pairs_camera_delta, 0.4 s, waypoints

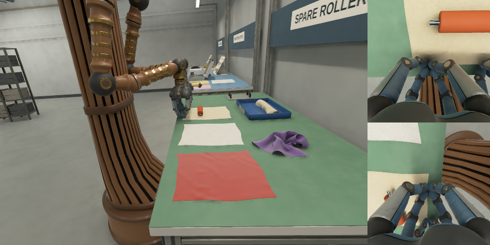R -8 -46 1132, 7 94 34, -65 -22 73, 8, tips 0 -14 179, 11 0 180, 0 14 180, -15 0 180. L 7 -101 1281, 7 94 35, 65 22 -73, 6, tips 0 12 179, 19 0 179, 0 -14 179, -19 0 179. Base. Camera 1186, -7 -94 -34

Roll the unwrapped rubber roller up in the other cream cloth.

R: position x=+2 y=+0 z=+1 grip=-8 thumb thumb_x=+0 thumb_y=+8 thumb_z=+0 index index_x=-9 index_y=+0 index_z=+1 middle middle_x=+0 middle_y=-11 middle_z=+0 ring ring_x=+9 ring_y=+0 ring_z=-1 | L: position x=+1 y=+1 z=+1 rotation rx=+0.0 ry=-0.5 rz=-0.1 grip=-6 thumb thumb_x=+0 thumb_y=-1 thumb_z=+0 index index_x=-9 index_y=+0 index_z=-1 middle middle_x=+0 middle_y=+11 middle_z=+1 ring ring_x=+9 ring_y=+0 ring_z=-1 | base forward=+0 left=+0 turn_left=+0.0
